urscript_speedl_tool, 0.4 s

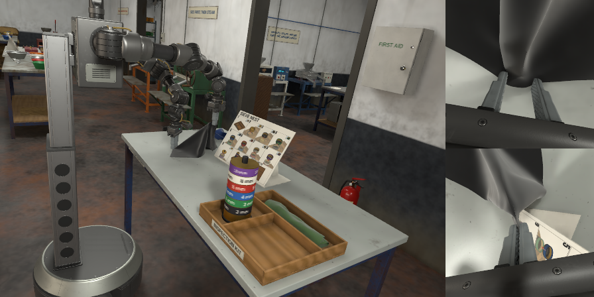R 9 461 1693, 0 100 0, 55 0 83, 2. L -211 640 1744, 1 100 0, -27 0 -96, 36. Base. Camera 654, 4 34 94, 99 -12 0

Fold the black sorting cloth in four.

speedl(in_tool([0.000, 0.000, 0.000, 0.00, 0.00, 0.00]), a=5) # right
rq_move(252) # right
speedl(in_tool([0.003, 0.000, 0.000, -0.01, -0.01, 0.00]), a=5) # left
rq_move(181) # left
set_base([0.000, 0.000, 0.000])
